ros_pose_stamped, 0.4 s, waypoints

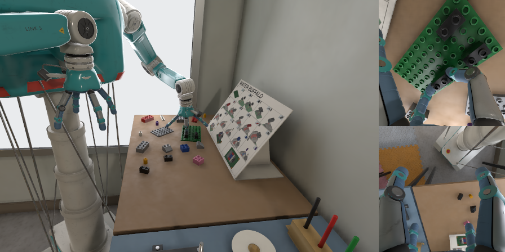R 288 -33 249, 0 0 -100, 0 100 0, 126, tips 0 -73 123, 72 0 123, 0 72 123, -72 0 123. L 200 472 25, 2 13 -99, 64 -77 -9, 25, tips 0 17 122, 98 0 107, 0 -21 121, -98 0 107. Base. Camera 813 -251 478, -58 70 -42, 75 66 6
right_pose: {position: {x: 0.2876, y: -0.0329, z: 0.2487}, orientation: {x: 0.000, y: -1.000, z: 0.000, w: 0.000}}
right_gripper: {position: 0.1261}
right_thumb: {thumb_x: 0.0000, thumb_y: -0.0725, thumb_z: 0.1232}
right_index: {index_x: 0.0724, index_y: 0.0000, index_z: 0.1233}
right_middle: {middle_x: 0.0000, middle_y: 0.0724, middle_z: 0.1233}
right_ring: {ring_x: -0.0724, ring_y: 0.0000, ring_z: 0.1233}
left_pose: {position: {x: 0.2000, y: 0.4720, z: 0.0249}, orientation: {x: -0.940, y: -0.336, z: -0.029, w: 0.057}}
left_gripper: {position: 0.0245}
left_thumb: {thumb_x: 0.0000, thumb_y: 0.0173, thumb_z: 0.1222}
left_index: {index_x: 0.0977, index_y: 0.0000, index_z: 0.1068}
left_middle: {middle_x: 0.0000, middle_y: -0.0206, middle_z: 0.1213}
left_ring: {ring_x: -0.0982, ring_y: 0.0000, ring_z: 0.1067}
base: {forward: 0.0000, left: 0.0000, turn_left: 0.000}

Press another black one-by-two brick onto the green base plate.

right_pose: {position: {x: 0.2882, y: -0.0320, z: 0.2488}, orientation: {x: 0.000, y: -1.000, z: 0.000, w: 0.000}}
left_pose: {position: {x: 0.1994, y: 0.4724, z: 0.0227}, orientation: {x: -0.940, y: -0.337, z: -0.027, w: 0.057}}
left_gripper: {position: 0.0100}
left_thumb: {thumb_x: 0.0000, thumb_y: -0.0101, thumb_z: 0.1038}
left_index: {index_x: 0.0980, index_y: 0.0000, index_z: 0.1066}
left_middle: {middle_x: 0.0000, middle_y: 0.0198, middle_z: 0.0882}
left_ring: {ring_x: -0.0998, ring_y: 0.0000, ring_z: 0.1049}
base: {forward: 0.0002, left: 0.0000, turn_left: -0.001}
